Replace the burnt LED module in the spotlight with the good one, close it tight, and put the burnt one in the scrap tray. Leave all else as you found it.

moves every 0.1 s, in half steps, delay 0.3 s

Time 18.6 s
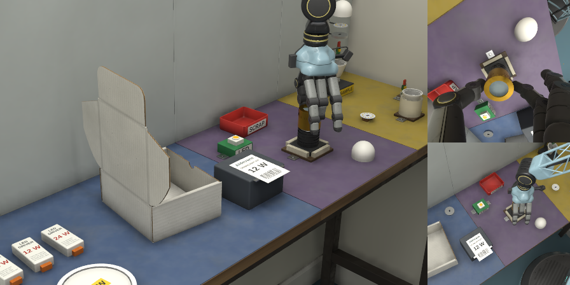C526 R562674662500600499544499410050t500462675i530595676m500536678r470594676e641522651

R500498500499394502500
R499500502500408500500
R498498499500448500500
hold
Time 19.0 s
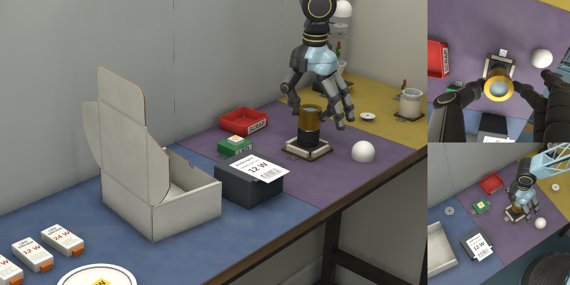C526 R562674662500600499593499463050t500462675i530595676m500536678r470594676e646526662

R500500500
hold
Rt500515497m500476494
Rt500503500m500496500e506504507
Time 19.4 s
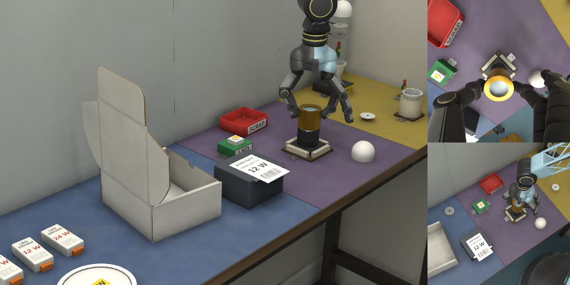C526 R561674662501600499600499495050t500462675i530595676m500536678r470594676e647527665

R500498500t500499500m500501500
hold
R500500500500502500500t500499500
Rm500500499
R500500500500518500500t500496500m500503500
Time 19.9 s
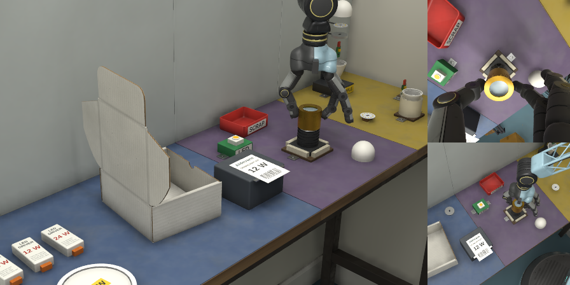C526 R561674662501600499600499495054t500461676i530595676m500538678r470594676e648528666

R500500500500556500500t500495500m500504500
R501500498500590500500m500503500
R500498500502602501500t500498500i500514493r500514493
R500498500502602501500i500520489r500517491
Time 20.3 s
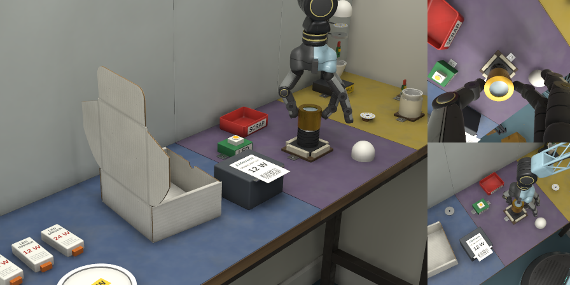C526 R561674662500600499599499485058t500459676i530595676m500540678r470594676e646527663

R500498500500602500500i500520488r500517490
R500500500500602500500i500515489r500516489
R500500500501600498500i500511491r500513490
R500500500501598498500r500510492
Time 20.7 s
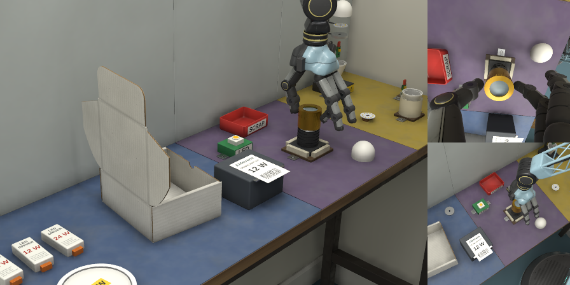C526 R561674662499600500564500423063t500456676i530610668m500542678r470608669e642522652

R500500500500598500500i500504496
R502500501500598500500i500502498
R503500499500596500500
R500500500500594500500
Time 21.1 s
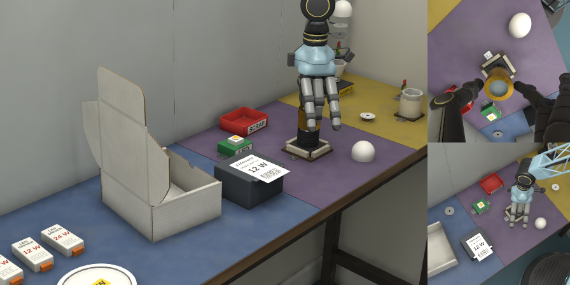C526 R561674662500600499497499400063t500456676i530623658m500542678r470623658e639520645

R500498500503594499500i500501500
R500498500503594499500e490496481
R501500498500592500500
R502502501500592500500
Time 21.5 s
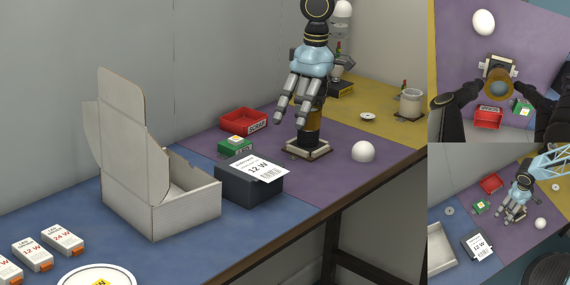C526 R561674662499600500433499426063t500456676i530624657m500542678r470624657e636519639

R500500500500592500500
R498500499500594500500
R500498500502594501500
R500500500503592499500
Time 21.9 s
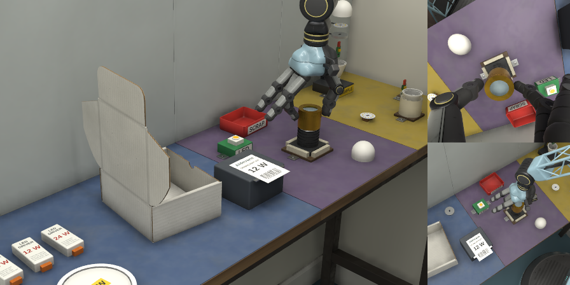C526 R562674662500600500401500484063t500456676i530625657m500542678r470624657e634518635

R501500498500592500500
R500500500500592500500
R500500500500594500500
R500500500501594498500
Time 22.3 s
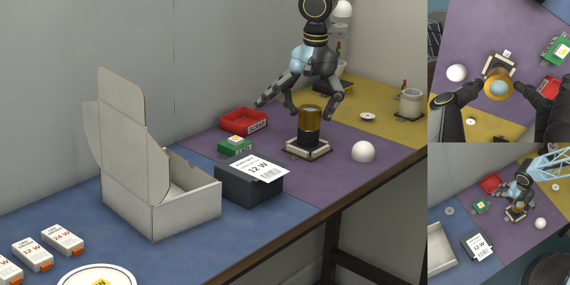C526 R561674662500600501413500549063t500456676i530625657m500542678r470624657e632518631

R500500500500592500500
R500500500502592501500
R500500500502594501500
R500500500501594498500
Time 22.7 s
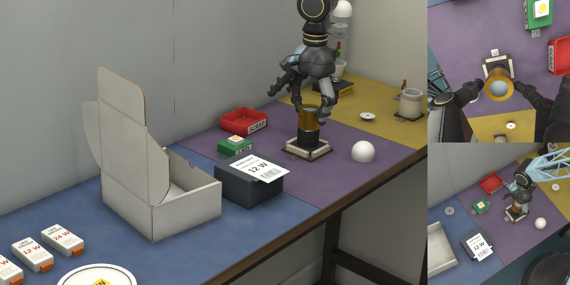C526 R561674662501600500463500593063t500456676i530625657m500542678r470624657e629518628

R500500500501592498500
R500500500502592501500e495500490
R499500497502592501500
R500500500500594500500
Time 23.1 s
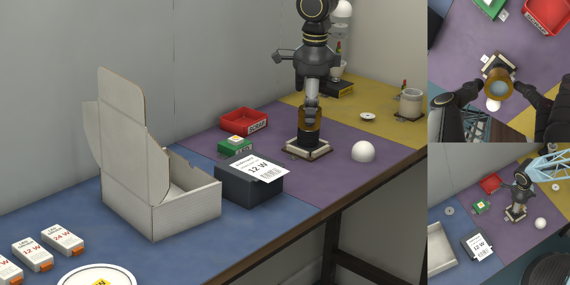C526 R562674662501600500529500596063t500456676i530625657m500542678r470624657e627518624

R500500500500594500500
R500500500500592500500
R500498500501592498500
R499500502501592498500
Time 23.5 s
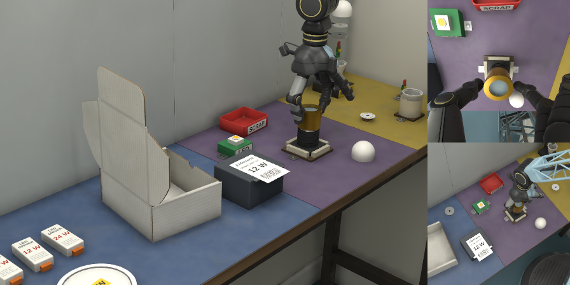C526 R561674662500600499583500556063t500456676i530625657m500542678r470624657e626518622

R500500500503590499500
R502500501502562501500
R500500500500528500500
hold
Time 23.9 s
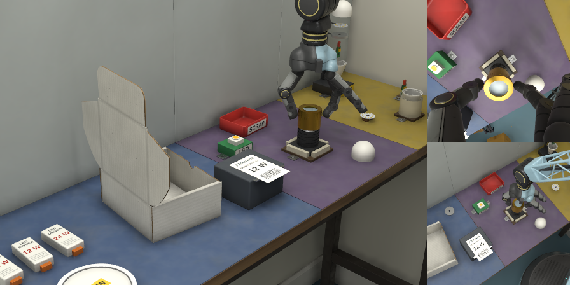C526 R561674662501600499600499493063t500456676i530625657m500542678r470624657e624518618

hold
R501498498t500501500m500499500
Rt500504500m500496500
R500500500500498500500t500508500m500492500
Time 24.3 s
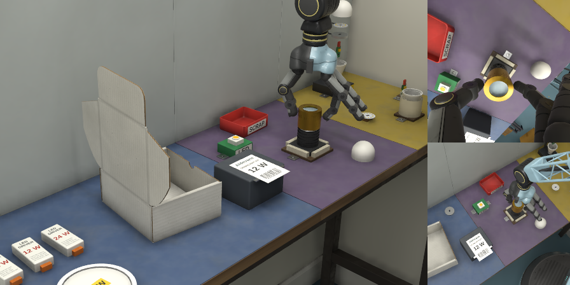C526 R561674662501600499596499472063t500456676i530625657m500542678r470624657e623518618

R498500499500492500500t500505500m500495500
R498500499500462500500t500501500m500495500
R501500498500428500500t500508498i500498501m500487497r500498502
R502500501499410502500t500517496i500495504m500473492r500493506
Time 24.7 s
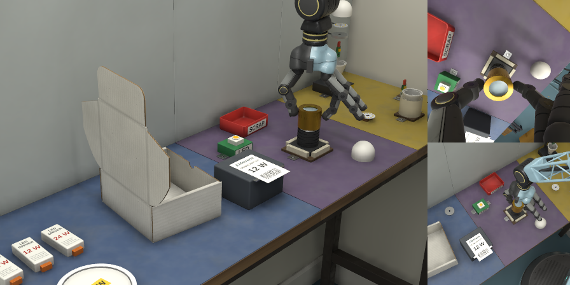C526 R561674662501600499596499473055t500460676i530625657m500538678r470624657e623518618

R500498500499406502500t500525493i500493506m500463487
R500498500500406500500i500492506r500492506
R498498499500406500500t500525493i500492506m500463487r500492506e511500521
R498498499498406499500i500492506r500492506
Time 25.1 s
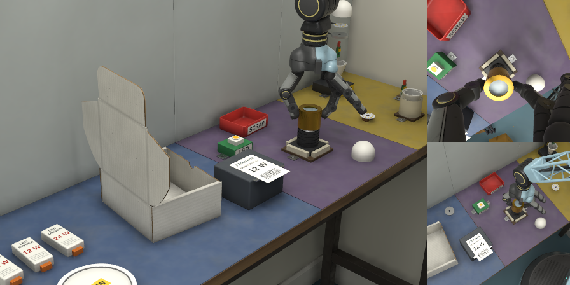C526 R561674662500600500597500524051t500461676i530621660m500536678r470620661e625518620

R499498502498406499500i500492505r500492505
R500498500499406502500i500492505r500492505
R500498500499408502500i500492505r500492505
R500500500498408499500i500492505r500492505
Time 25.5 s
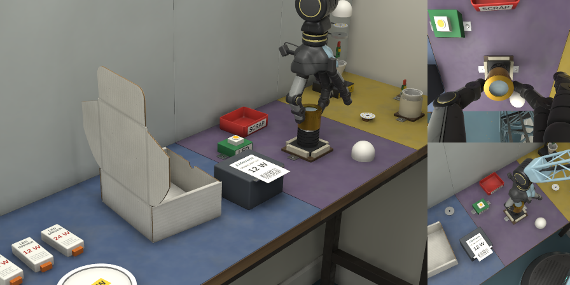C526 R561674662501600500560499580050t500462676i530612667m500536677r470611668e627518624

R498498499498406499500i500492505
R500498500497406501500
R501500498499406502500
R500500500500408500500
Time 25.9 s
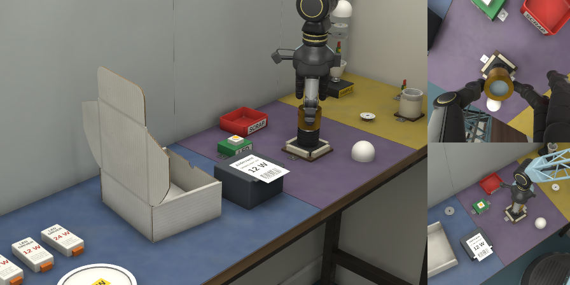C526 R561674662501600501497499600050t500462676i530602673m500536677r470601674e629518627

R500498500500406500500
R500500500498406499500
R500500500498406499500
R500498500498408499500
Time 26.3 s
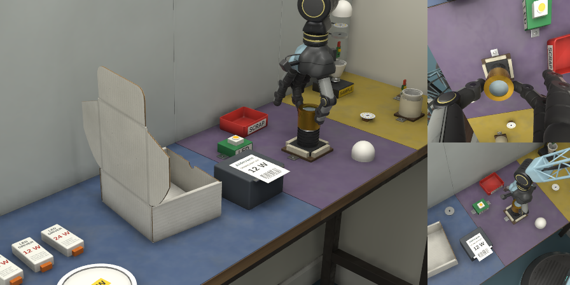C526 R561673662500600501435499576050t500462676i530598676m500536677r470599675e631518630

R500498500498408499500
R500500500500406500500e512504524
R500498500500406500500
R500498500500406500500
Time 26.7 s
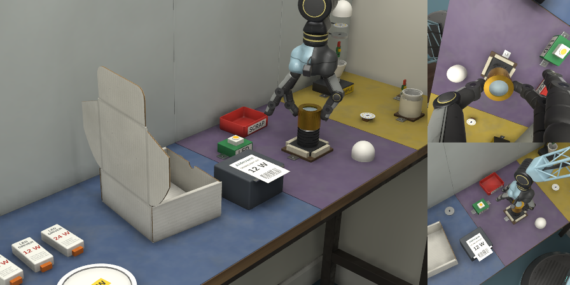C526 R561673662500600501402499519050t500462676i530598676m500536677r470599675e633518633

R500500500498406499500
R500498500498406499500
R500498500500408500500
R501498498500406500500
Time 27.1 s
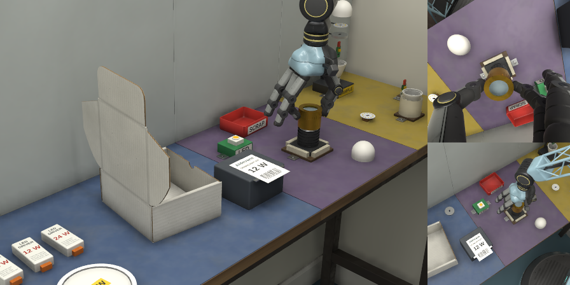C526 R561673662499600501412500453050t500462676i530598676m500536677r470599675e636519638

R500498500500404500500
R500500500498404499500
R500498500498402499500
R500498500500402500500e517510539
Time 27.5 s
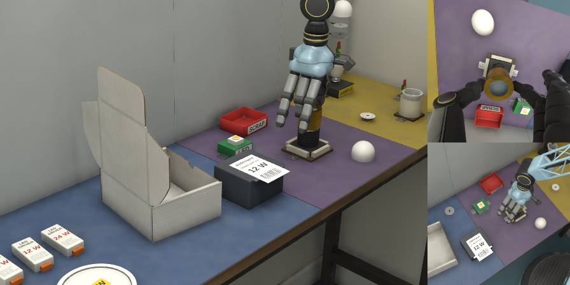C526 R561673662499600500461500408050t500462676i530598676m500536677r470599675e638519642

R500498500499400502500
R500498500499400502500
R500498500500398500500
R500498500500398500500
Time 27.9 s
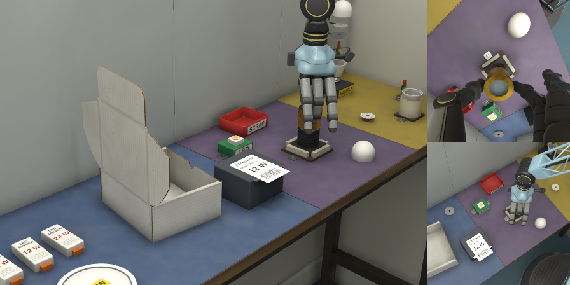C526 R561673662500600500530500405050t500462676i530598676m500536677r470599675e641521650

R499496502500398500500
R499492502500398500500
R498490499500418500500
R498496499500456500500
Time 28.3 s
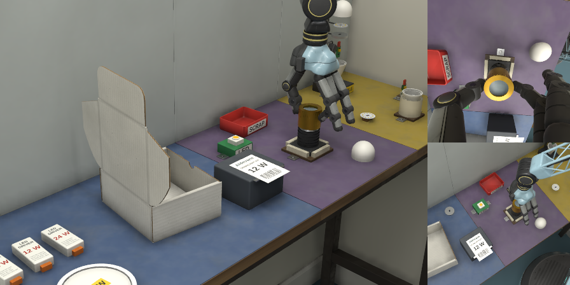C526 R561673662500600499587499450050t500462676i530598676m500536677r470599675e645525659

hold
R501500498
hold
hold
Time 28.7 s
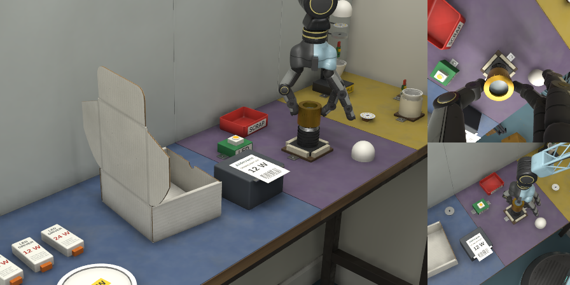C526 R561672662501600500600499495050t500462676i530598676m500536677r470599675e648527665

R500484500e515502510
R500468500t500519495m500471491e531506520
R502448501t500515496m500477494e544508525
R495438496498502499500t500512498m500482496e545510528
